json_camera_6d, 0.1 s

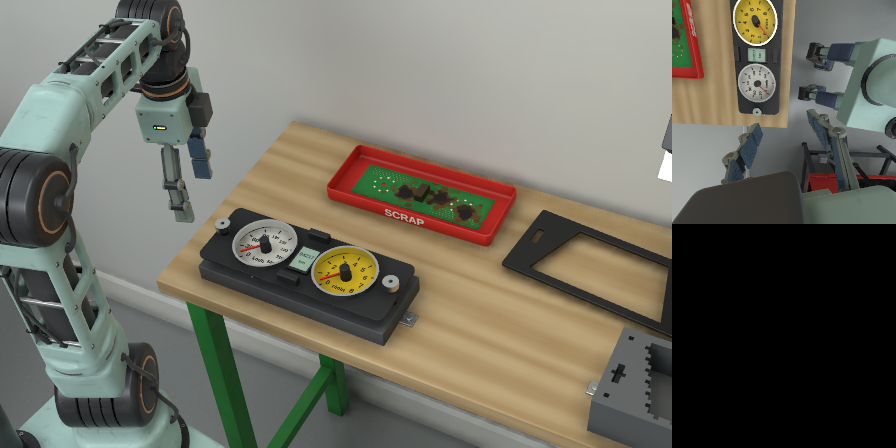R -205 -51 1450, 9 71 70, -19 70 -69, 80. Base. Camera 1163, -9 -70 -70
{"arm": {"position": [-0.205, -0.051, 1.450], "rotation": [0.978, 0.069, -0.198, -0.189, 0.703, -0.685], "gripper": 0.080}, "base": [0.000, 0.000, 0.000]}

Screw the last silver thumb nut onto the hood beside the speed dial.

{"done": true}
